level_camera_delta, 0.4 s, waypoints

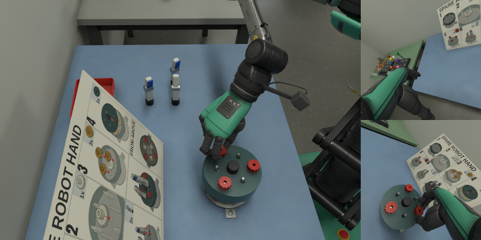R 102 577 380, 1 100 0, -76 1 -65, 17, tips 15 31 124, 24 64 125, 5 64 125, -10 43 56, -22 42 51. L 342 445 76, 0 100 0, 75 0 66, 96, tips 15 12 123, 21 -106 124, 4 -106 125, -12 -107 122, -28 -104 102. Base. Camera 686, 2 78 62, 100 -2 0

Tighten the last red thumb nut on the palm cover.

R500501500501607501485t502523491i498489496m500488495r500500500l500500500 L500500500 B500500500
